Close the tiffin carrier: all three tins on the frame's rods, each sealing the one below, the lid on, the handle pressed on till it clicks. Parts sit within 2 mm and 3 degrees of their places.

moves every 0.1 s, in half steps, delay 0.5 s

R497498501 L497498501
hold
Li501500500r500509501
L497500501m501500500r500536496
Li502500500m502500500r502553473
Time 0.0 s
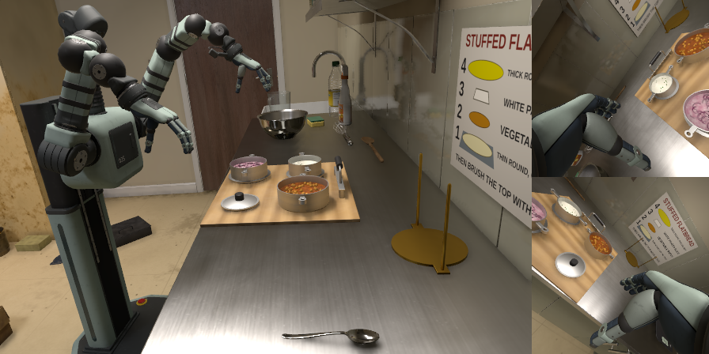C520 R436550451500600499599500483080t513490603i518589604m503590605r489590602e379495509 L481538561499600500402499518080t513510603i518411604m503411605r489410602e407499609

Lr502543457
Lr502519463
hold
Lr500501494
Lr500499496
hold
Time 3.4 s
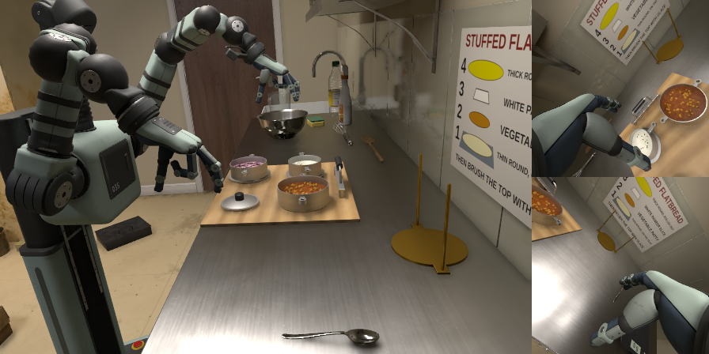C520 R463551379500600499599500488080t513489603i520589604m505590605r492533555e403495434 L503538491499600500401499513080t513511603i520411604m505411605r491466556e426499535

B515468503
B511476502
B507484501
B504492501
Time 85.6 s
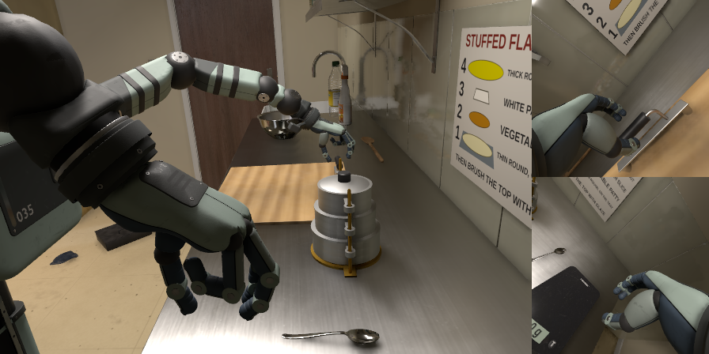C520 R482544307500600500600500490034t512516605i520562605m506563605r492534555e395476285 L538581497517598498402517510040t512487604i520434605m506434605r492466555e439513492

Lt500498501i500502500m499501501
Lt500495501i500505500m499505501
L498498499t500492500i500508500m500508500
Lt500489500i500510500m500510500
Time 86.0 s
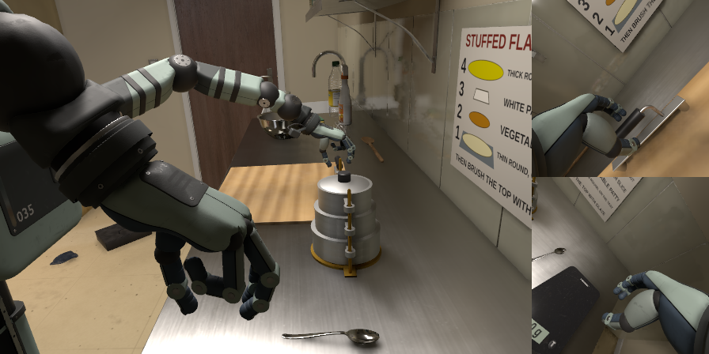C520 R482544307500600500600500490034t512516605i520562605m506563605r492534555e395476285 L538583496517598498402518509040t512487604i520434605m506434605r492466555e439514492

Lt500489500i500511500m500511500
Lt500496500i500505500m500506500
Lt500496500i500504500m500505500
Lt501494498i500503499m500502498
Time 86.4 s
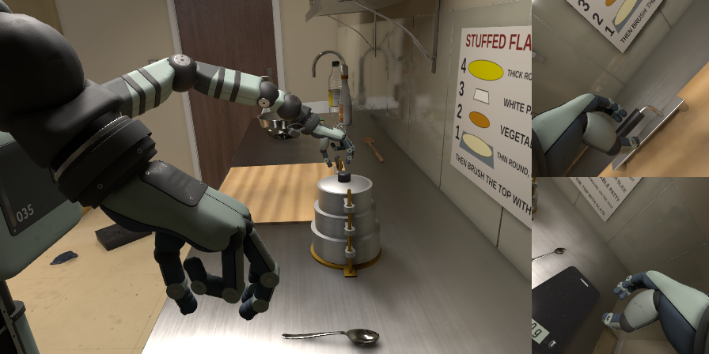C520 R482544307500600500600500490034t512516605i520562605m506563605r492534555e395476285 L538583497517598498402518509031t512483605i520439605m505439606r492466555e439514492

Lt502485495i499507498m500506497r500500498
Lt502478491i499510496m499510495
Lt502478491i498511496r500500497
L496484499i498512496m499511495
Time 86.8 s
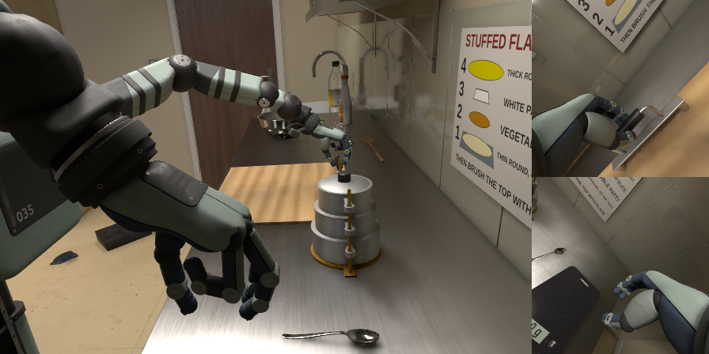C520 R482544307500600500600500490034t512516605i520562605m506563605r492534555e395476285 L538583497517598498402518509016t512476605i520447606m505447606r492466555e439514492

L496470499r500500498
L497460497r500500498
L497454497r500500498
L496436499
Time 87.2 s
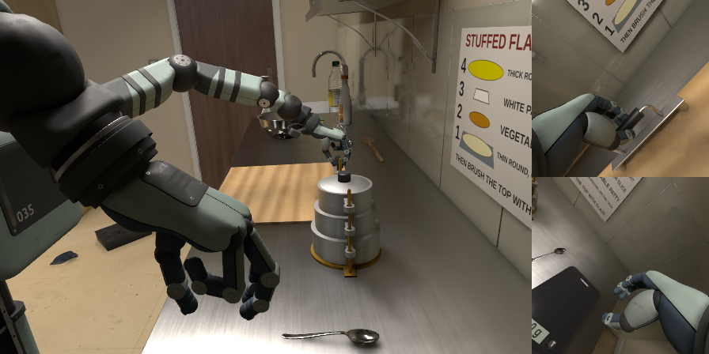C520 R482544307500600500600500490034t512516605i520562605m506563605r492534555e395476285 L538584497517598498402518509012t513473604i520448605m505448605r492466553e439514492

L496416499r500500498
L494400492
L493394481
L489398461r500499499
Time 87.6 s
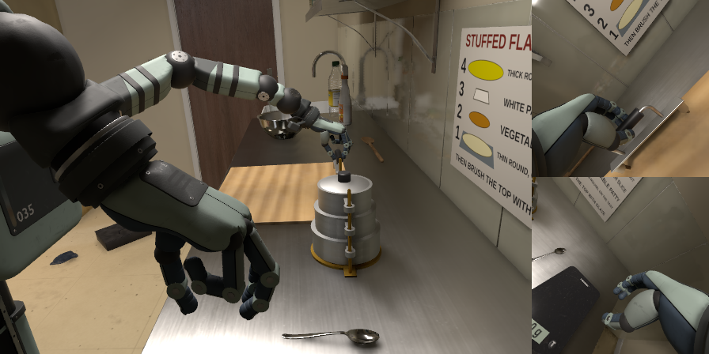C520 R482544307500600500600500490034t512516605i520562605m506563605r492534555e395476285 L538577496518598498402518510012t512473604i520448606m504448605r492466550e438511492

L489408442
L486424424
L484438411e490464480
L482450402r500499499
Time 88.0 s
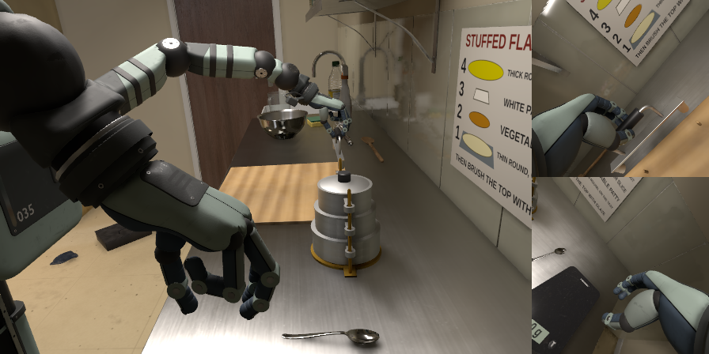C520 R482544308500600500600500490034t512516605i520562605m506563605r492534555e395476285 L538558495518598498402518509012t512473604i520448606m504448605r492466549e435502490

L482460398
L482466396
L483472394
L481482393
